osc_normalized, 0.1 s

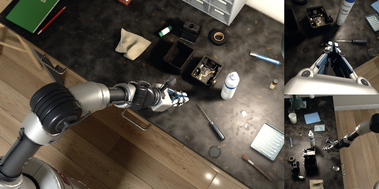R 633 -236 874, 52 -36 -77, -57 -82 0, 5. Camera 204 -479 2196, 26 26 -93, 58 -81 -6

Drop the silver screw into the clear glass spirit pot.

[-0.034, -0.096, 0.024, 0.001, -0.001, -0.102, 0.93]
